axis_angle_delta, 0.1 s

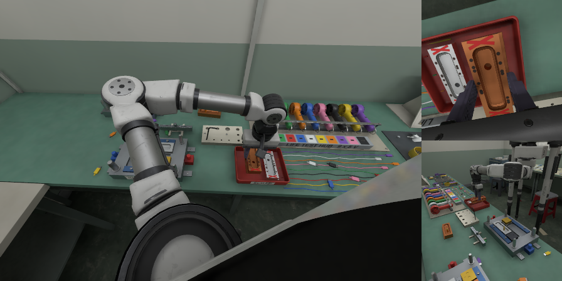R 473 -299 89, 0 0 -100, 41 91 0, 46. Base. Head -22 52. Camera 240 -29 586, 57 -23 -79, -38 -93 0

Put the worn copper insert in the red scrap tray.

position: 0.0 0.0 0.3; gripper: 3.6
base: 0.0 0.0 0.0
